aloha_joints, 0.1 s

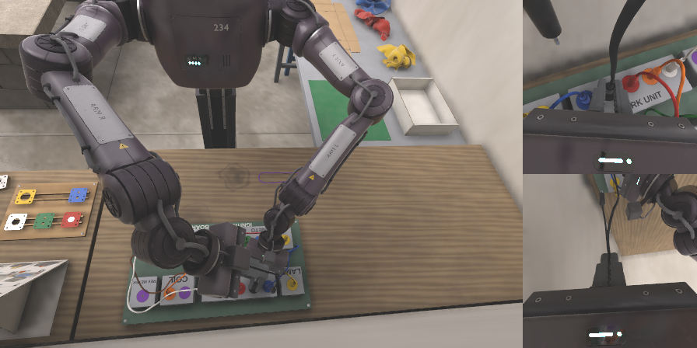R joints 106 6 -108 47 -41 44 78, 684 89 1198, 13 69 -71, -98 19 0, 2. L joints 82 35 -112 82 -19 -18 -76, 675 98 934, 64 -31 -70, -43 -90 0, 11. Torso joints 809. Base. Camera 769 37 1722, -49 12 -87, 9 99 9
[1.432, 0.609, -1.949, 1.435, -0.334, -0.315, -1.335, 0.10, 1.857, 0.106, -1.885, 0.821, -0.718, 0.774, 1.353, 0.02, 0.809, 0.000, 0.000, 0.000]

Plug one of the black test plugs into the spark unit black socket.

[1.427, 0.603, -1.951, 1.428, -0.335, -0.312, -1.335, 0.00, 1.854, 0.104, -1.888, 0.814, -0.717, 0.778, 1.351, 0.00, 0.809, 0.000, 0.000, 0.000]
